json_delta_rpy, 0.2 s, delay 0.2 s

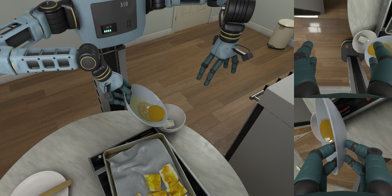R 385 -105 198, 18 42 -89, -36 -81 -45, 0, tips 18 -5 130, 19 9 129, -19 9 130, -19 -6 130. L 536 193 306, 0 0 -100, 0 -100 0, 112, tips 19 66 131, 19 -66 131, -19 -66 131, -19 66 131. Camera 868 -299 719, -60 36 -71, 51 86 0

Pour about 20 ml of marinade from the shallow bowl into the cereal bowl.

{"right": {"position": {"x": 0.7, "y": 2.4, "z": 4.4}, "rotation": {"roll": -1.0, "pitch": 0.9, "yaw": -0.1}}}
